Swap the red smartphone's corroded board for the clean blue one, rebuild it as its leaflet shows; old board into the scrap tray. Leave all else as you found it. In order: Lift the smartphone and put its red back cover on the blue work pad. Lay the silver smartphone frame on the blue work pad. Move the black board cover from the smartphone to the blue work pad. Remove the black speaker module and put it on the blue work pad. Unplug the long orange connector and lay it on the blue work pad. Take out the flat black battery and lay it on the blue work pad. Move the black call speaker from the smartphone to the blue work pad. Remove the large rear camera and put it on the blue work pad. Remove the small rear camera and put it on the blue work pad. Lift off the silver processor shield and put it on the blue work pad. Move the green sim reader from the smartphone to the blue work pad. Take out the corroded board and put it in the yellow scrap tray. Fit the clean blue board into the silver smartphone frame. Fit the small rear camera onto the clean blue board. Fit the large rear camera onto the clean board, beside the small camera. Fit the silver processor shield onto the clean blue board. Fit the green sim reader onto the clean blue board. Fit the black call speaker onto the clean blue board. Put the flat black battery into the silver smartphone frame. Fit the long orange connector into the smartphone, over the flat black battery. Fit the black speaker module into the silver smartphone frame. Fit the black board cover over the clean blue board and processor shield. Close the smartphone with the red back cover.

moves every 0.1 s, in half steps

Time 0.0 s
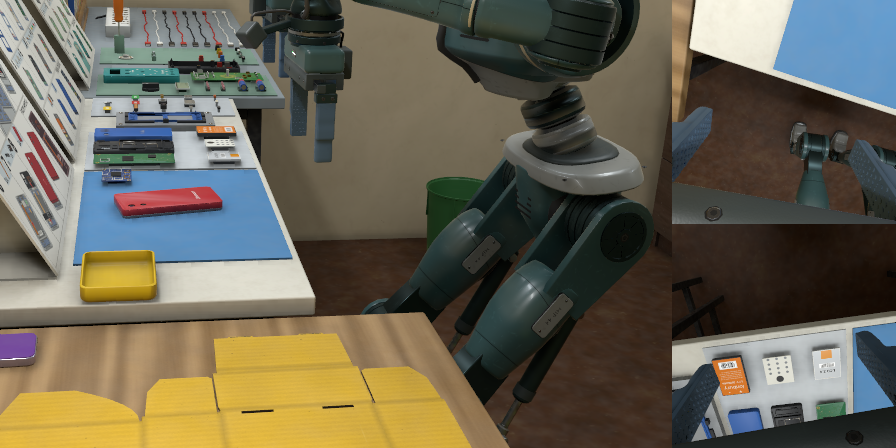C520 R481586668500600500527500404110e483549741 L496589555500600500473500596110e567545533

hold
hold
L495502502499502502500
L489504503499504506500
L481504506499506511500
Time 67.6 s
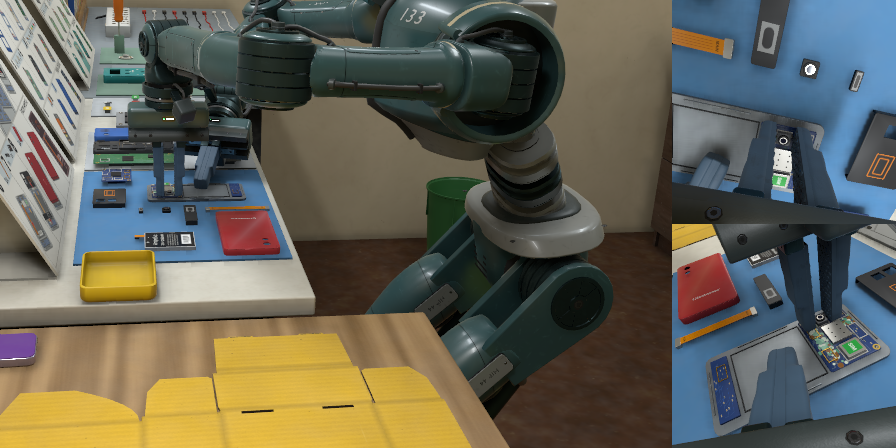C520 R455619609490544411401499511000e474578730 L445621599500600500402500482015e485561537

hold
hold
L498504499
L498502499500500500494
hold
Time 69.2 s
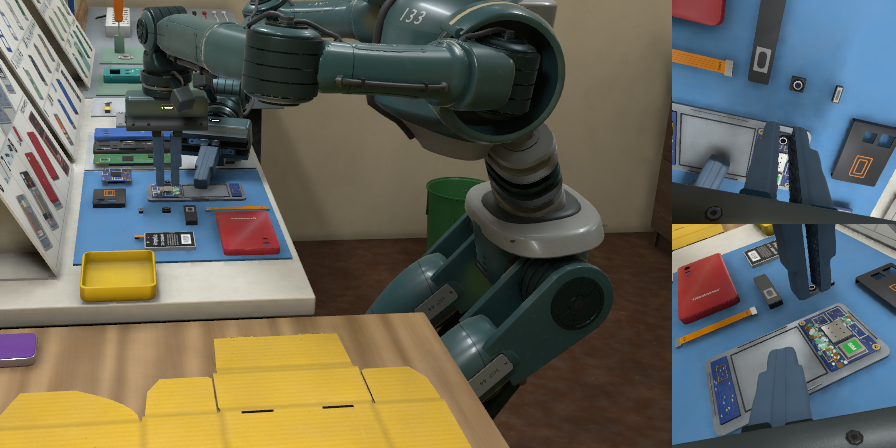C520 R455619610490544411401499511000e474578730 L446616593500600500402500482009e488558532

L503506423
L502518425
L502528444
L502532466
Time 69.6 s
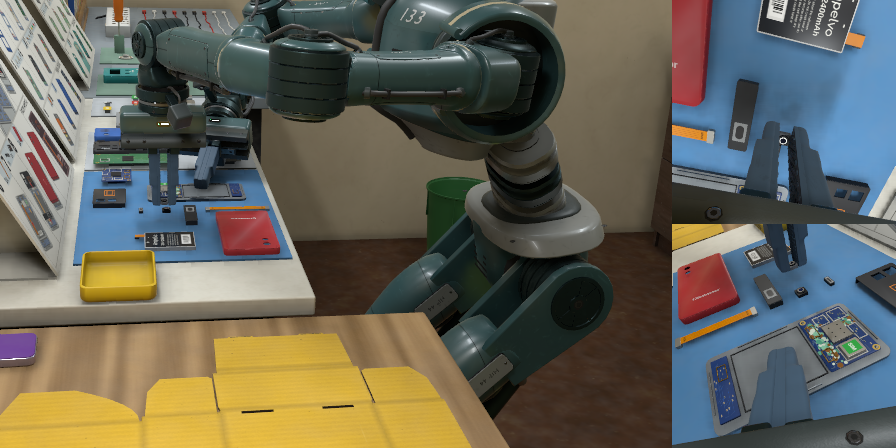C520 R455619609490544411401499511000e474578730 L447618578500600500402500482009e495560522

L500528485
L500520496
L498512499
L498508499501500498507
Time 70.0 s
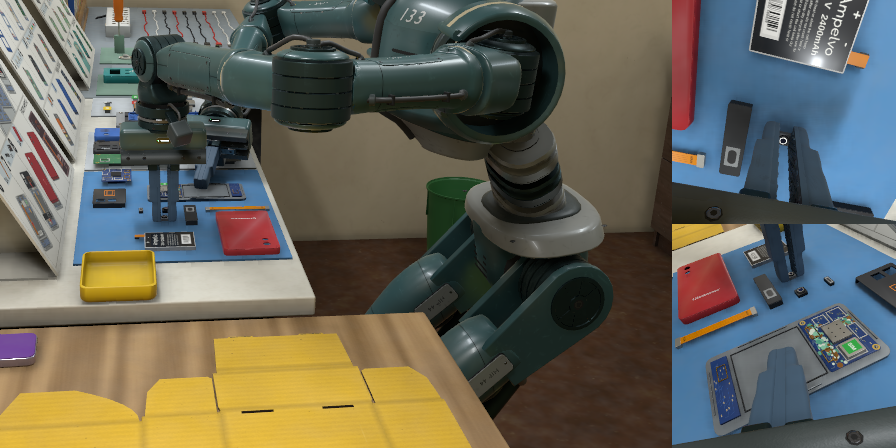C520 R455619609490544411401499511000e474578730 L447623576500600500402500482009e496562520

hold
L497504501500500500500
hold
hold
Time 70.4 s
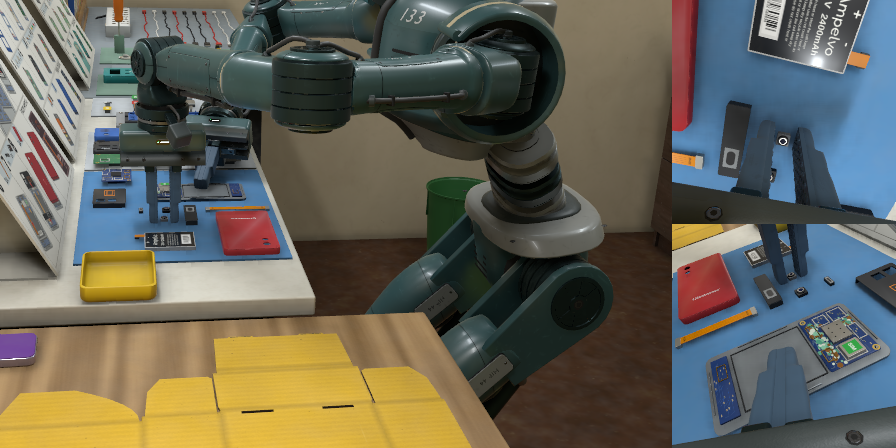C520 R455619609490544411401499511000e474578730 L447623576500600500402500482016e496563520

L498506499
hold
L498508499
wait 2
L498502499
L498494499
L498488499
L499484502
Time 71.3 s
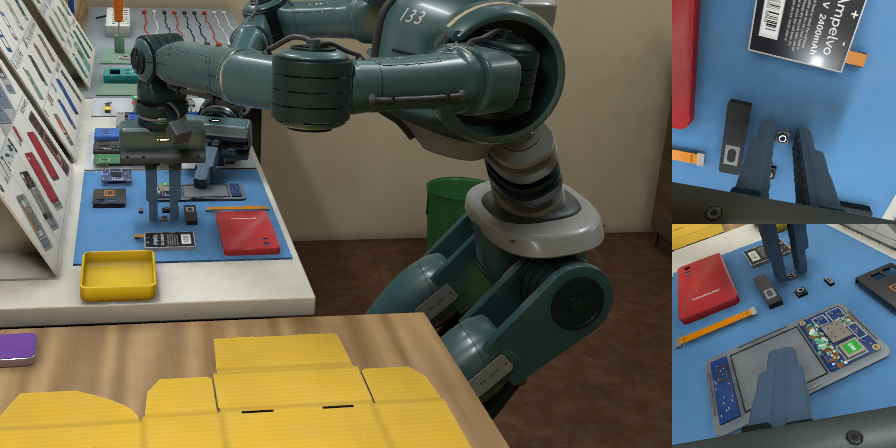C520 R455619609490544411401499511000e474578730 L447622576500600500402500482016e496562520

L497476512
L494468528500500500518e488474519
L491470555e472476540
L488478578
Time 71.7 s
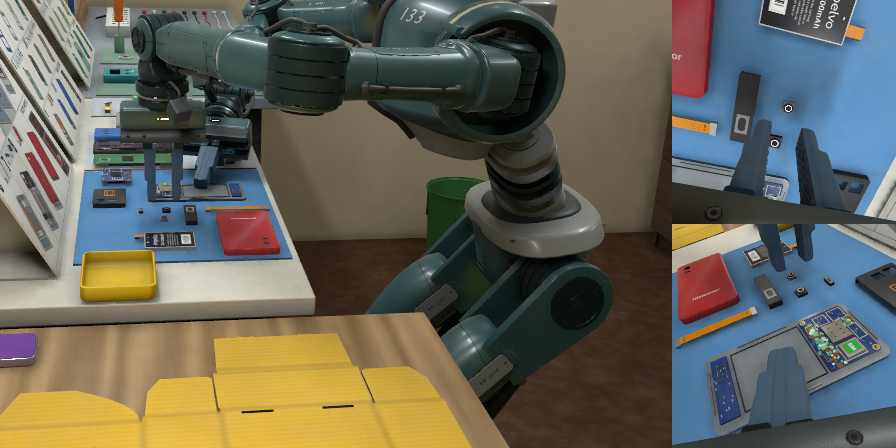C520 R455619609490544411401499511000e474578730 L446615582500600500402500482026e493558525

L487488590
L488496588
L491502577
L491502557
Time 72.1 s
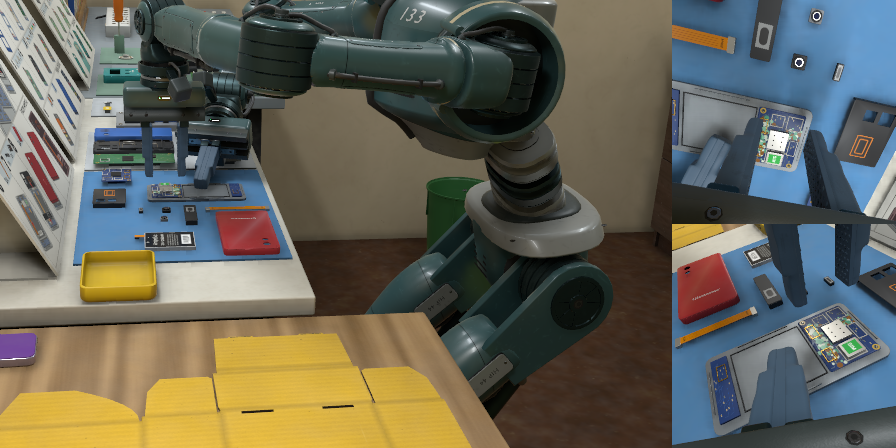C520 R455619610489544411401499511000e474578730 L444614601500600500402500482034e485557538

L494502530
L498502510
hold
L498502499
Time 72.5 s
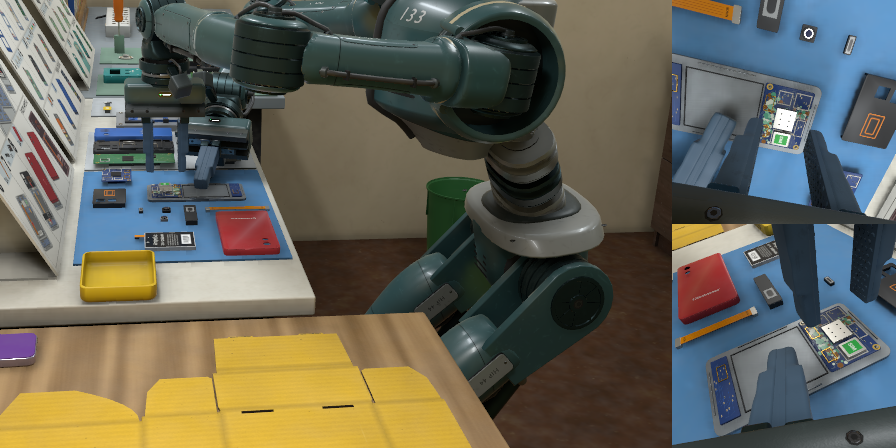C520 R455619609490544411401499511000e474578730 L443614605500600500402500482034e483557542

L498504499501500498488
L498516499
L498530499
L498534499
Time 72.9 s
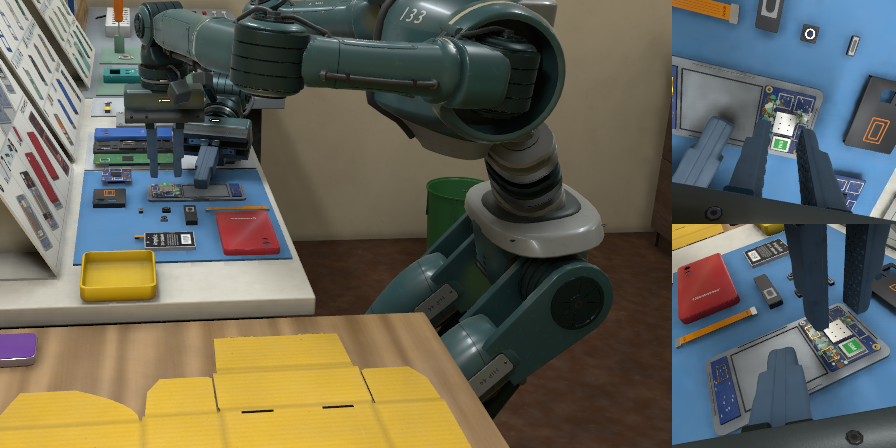C520 R455619609490544411401499511000e474578730 L443616605500600500402501482022e483559542

L498530499
L498522499
L498514499
hold
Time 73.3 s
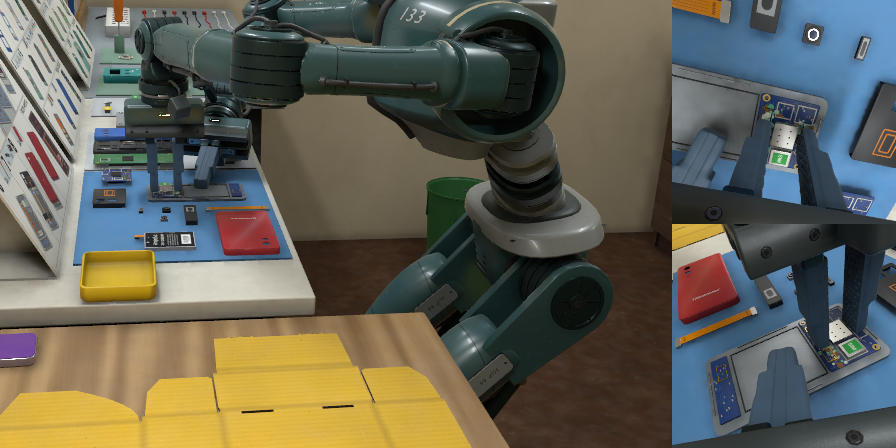C520 R455619609490544411401499511000e474578730 L443621605500600500402500482022e483561542

hold
L498504499500500500487
hold
hold
